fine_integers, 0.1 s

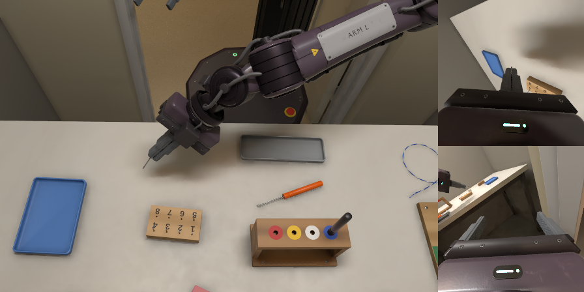R 337 -85 9, 87 45 -20, 37 -86 -34, 110. L 588 353 81, 69 -19 -70, -42 68 -60, 1. Camera 714 679 721, -32 -37 -87, -81 59 5
33708,-8492,873,-21001,-1375,-15665,11000,58838,35258,8064,-8604,22781,-6013,69

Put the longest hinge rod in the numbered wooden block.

33732,-8501,865,-20985,-1364,-15674,11000,59165,38400,8966,-13787,20533,-6964,50
